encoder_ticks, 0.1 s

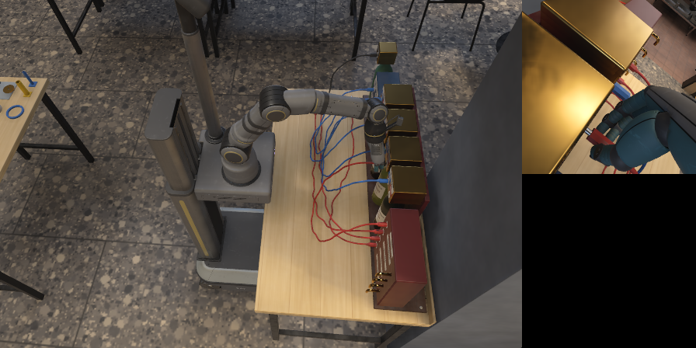R joints 6 24 15 85 148 -68 -66, 546 -18 310, 19 25 -95, -1 -97 -26, 11, tips 11 27 104, 18 50 105, 4 50 104. Torso joints 576. Base. Camera 270 -793 1476, -9 52 -85, 100 8 -5
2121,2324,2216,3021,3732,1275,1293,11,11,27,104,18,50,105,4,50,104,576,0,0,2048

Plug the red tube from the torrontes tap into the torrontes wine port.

2122,2320,2216,3026,3733,1276,1293,13,11,26,104,18,52,105,4,52,104,576,0,0,2048
